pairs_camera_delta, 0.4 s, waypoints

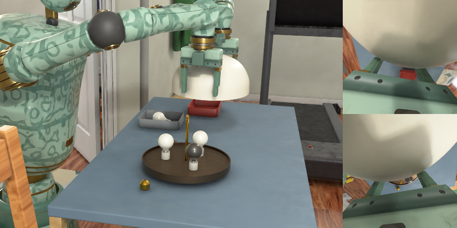R 81 -68 1302, -4 96 27, 95 12 -30, 81. L 162 -132 1522, 1 95 30, -95 -9 31, 80. Base. Camera 526, 2 -96 -29

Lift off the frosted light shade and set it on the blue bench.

R: position x=+12 y=-12 z=+45 rotation rx=+0.9 ry=+1.9 rz=-0.4 grip=-1 | L: position x=+14 y=-7 z=+28 rotation rx=-1.3 ry=+1.9 rz=+1.4 grip=-1 | base forward=+0 left=+0 turn_left=+0.0
